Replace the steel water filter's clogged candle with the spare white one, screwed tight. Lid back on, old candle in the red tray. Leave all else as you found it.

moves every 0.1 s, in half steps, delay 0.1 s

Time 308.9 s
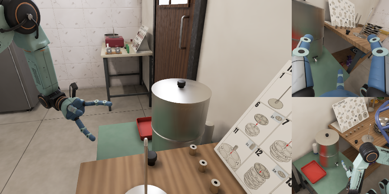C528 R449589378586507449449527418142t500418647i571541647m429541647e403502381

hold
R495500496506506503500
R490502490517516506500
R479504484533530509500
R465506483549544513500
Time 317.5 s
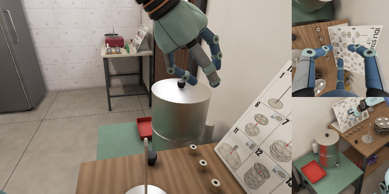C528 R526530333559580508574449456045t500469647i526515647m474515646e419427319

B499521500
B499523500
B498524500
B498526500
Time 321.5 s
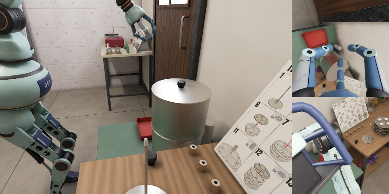C528 R500530468559580507574449456045t500469647i526515647m474515646e393427454

B500510500
B500507500
B500504500
hold
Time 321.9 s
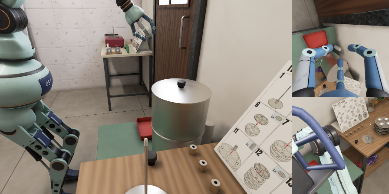C528 R499530471559580507574449456045t500469647i526515647m474515646e392427457

B500502498
B501505494
B502509488
B504514482
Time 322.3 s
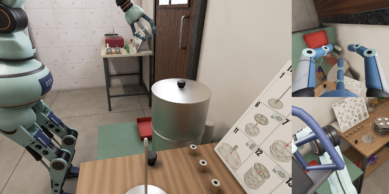C528 R500530470560580507573449454045t500469647i526515647m474515646e392427459

B505518476
B507522471
B508525467
B508528463
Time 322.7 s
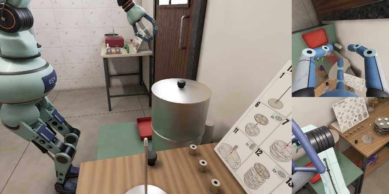C528 R502530467560580501569449448045t500469647i526515647m474515646e394427465

B509531459
B510533455
B511534453
B511536451
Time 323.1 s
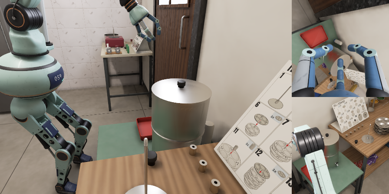C528 R505530461560580493561449440045t500469647i526515647m474515646e398427473

B511537451
B512538449
B512537450
B512536451
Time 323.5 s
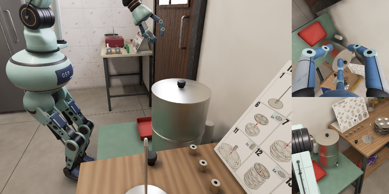C528 R509530453558580483550449430045t500469647i526515647m474515646e404427483

B511535453
B510533455
B509531458
B509529461
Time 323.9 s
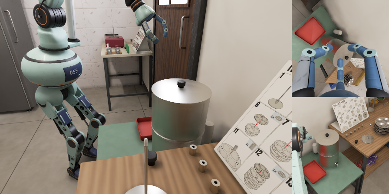C528 R510530448555580477542449425045t500469647i526515647m474515646e411427490

B508526466
B506522471
B505518475
B504514480
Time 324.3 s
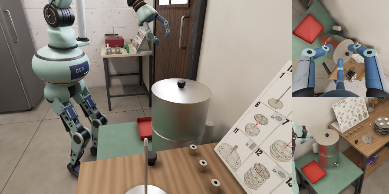C528 R511530443553580471534449421045t500469647i526515647m474515646e416427495

B503511486
B502506492
B501503496
B502503496
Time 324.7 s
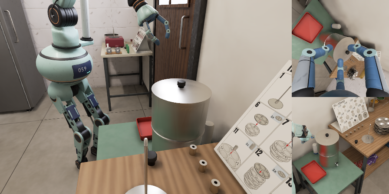C528 R511530441552580470532449420045t500469647i526515647m474515646e418427496

B504507491
B507512485
B511516479
B514520474
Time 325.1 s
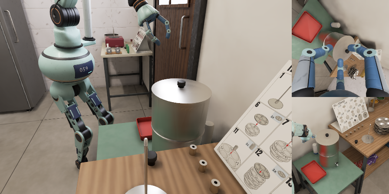C528 R512530439551580468528449419045t500469647i526515647m474515646e422427497

B516524469
B518527465
B520529461
B521531458
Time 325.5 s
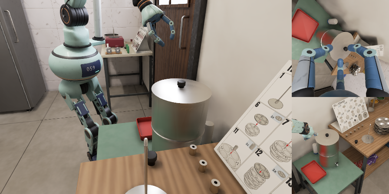C528 R516530432547580463520449416045t500469647i526515647m474515646e432427499

B523533455
B525535453
B525536452
B525536452
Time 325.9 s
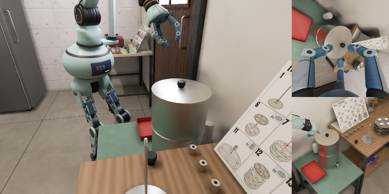C528 R520530421541580456508449414045t500469647i526515647m474515646e446427499

B525536452
B525535453
B524534454
B523533456
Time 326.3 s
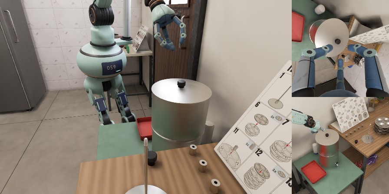C528 R522530410534580451495449414045t500469647i526515647m474515646e460427498

B521531458
B519528462
B517525466
B515522472
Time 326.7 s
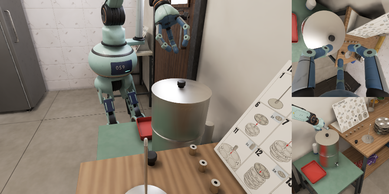C528 R522531400528580447485449415045t500469647i526515647m474515646e471427495

B512518476
B509514481
B506510487
B503506493
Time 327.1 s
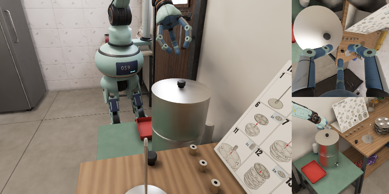C528 R522531396525580446480449416045t500469647i526515647m474515646e476427494

hold
hold
R502514496508506498500
R513532490519516496500
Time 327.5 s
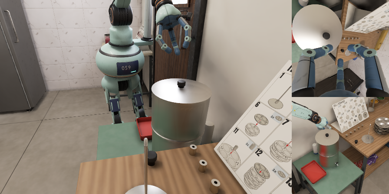C528 R522533395524582448476453415045t500469647i526515647m474515646e477428493

R521556485534528494500
R524570486543536494500
R522570490542538496500
R516562495535534500500
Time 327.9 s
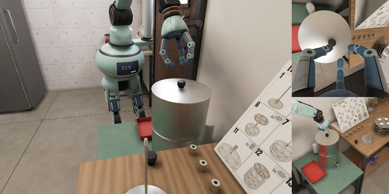C528 R526546393517593466455477414045t500469647i526515647m474515646e484438480

R511550498524524502500
R504540500514516501500t500501500i498499500m501500500
R502532499507508500500t500505498i493496497m506497498
R500530500t500501500i499499500m501500500
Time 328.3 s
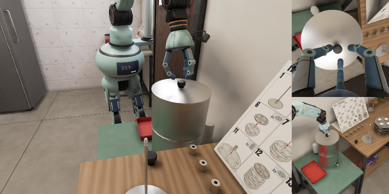C528 R527555393511597477444487418042t500470646i525514647m475515646e488446474

R500528500500502500500t500506498i493496497m507496497
R500524500t500498501i502501501m498501501
R500512500t500503499i495497499m504497499
R500504500t500498501i503502502m497501502
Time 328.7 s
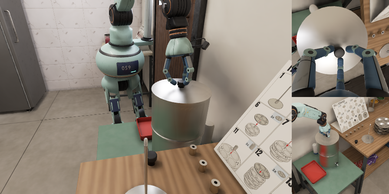C528 R527560393511597477443487419037t500473646i522513646m478513646e489448472

hold
Ri504502501
hold
hold
R499502503t500502500i496498499m503498499
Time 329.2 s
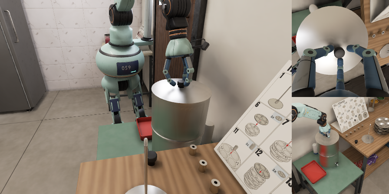C528 R527560393511597477443487419040t500472646i524514647m476514647e489448472

R499502505t500507498i489494496m510494496
Rt500510500i491495500m509495500
Rt500506500i497498500m504498500
Rt500509496i488493494m512494494
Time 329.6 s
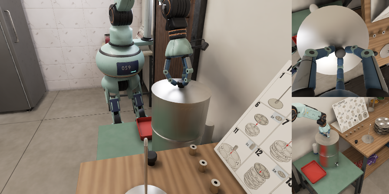C528 R527560394511597477443487419026t500478646i518510646m482510646e489447472

Rt500519489i475485482m524486483
Rt500525485i469482475m530482476
Rt500524486i470483477m529483478
hold
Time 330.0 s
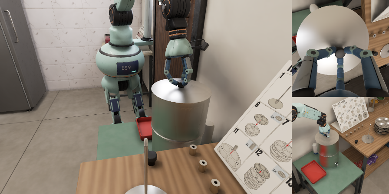C528 R527560394511597477443487419022t500480645i516510645m484509644e489447472

R500496500t500523487m528483479
R500482500
R498464501
R492456502500498500500
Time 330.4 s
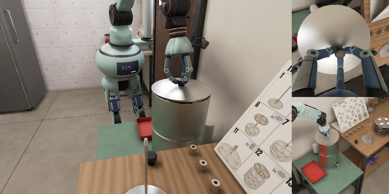C528 R527557394511597477443487419022t500480645i516510644m484509644e488446473

R480458502
R447470505500494500500
R414482511500492500500
R392490514500490500500
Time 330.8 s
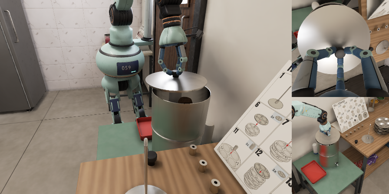C528 R516550395512597477447487416022t500480645i516510644m484509644e482440477

R385494513500490500500
R383496513500488500500
R384496512500488500500
R387500512501490502500
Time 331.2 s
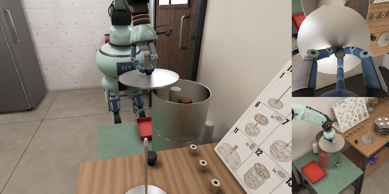C528 R490549398515596478454487412022t500480645i516510644m484509644e470434480

R394506513501490502500
R403518512501490502500
R414530511499490503500
R431544508499490503500
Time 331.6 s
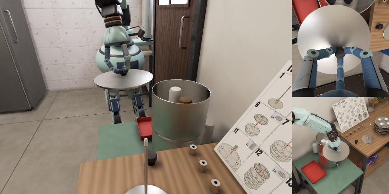C528 R469553401516597479461487409022t500480645i516510644m484509644e462434479

R441556506500492500500
R454570504500494500500i472483479m528484478
R467582503501494502500
R480596502499494503500
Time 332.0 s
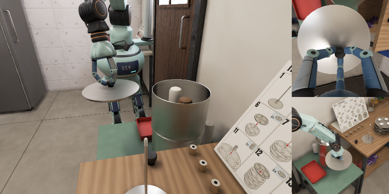C528 R458571402517597481467488406022t500480645i516510644m484509644e457441471

R488608500498494501500
R495612499500496500500
R499616498500496500500
R502616499498494501500
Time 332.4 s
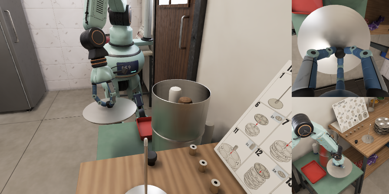C528 R457593402518597482470488405022t500480645i516510644m484509644e454457458

R500614500
R500616500500496500500
R502616499
R501612497
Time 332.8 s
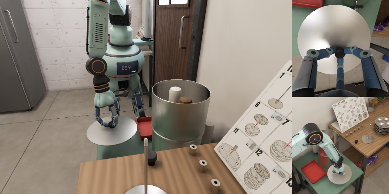C528 R457619402518597483473488404022t500480645i516510644m484509644e453477447

R501606497
R502588499
R502568499
R501544497
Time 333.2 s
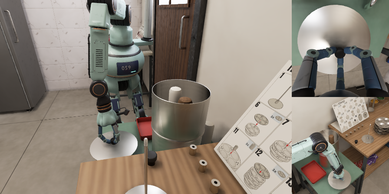C528 R457639402518597483473488404022t500480645i516510644m484509644e453496443

R501530497
R501520497
R500518500
R500510500
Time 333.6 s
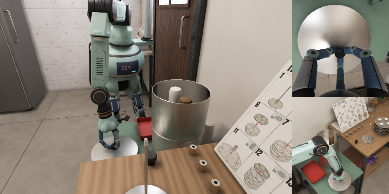C528 R457645402518597482473488404022t500480645i516510644m484509644e453501442

hold
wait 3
R501500497
hold
hold
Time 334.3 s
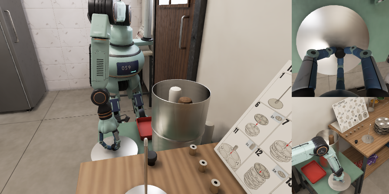C528 R458645402518597483473488404023t500480645i516510644m484509644e453502442

Rt500517491i478486485m522487485
Rt500506497i492495496m508495496
Rt500499500i501500500m499500500
Rt500498500i502501500m498501500
R499502498m499501500
hold
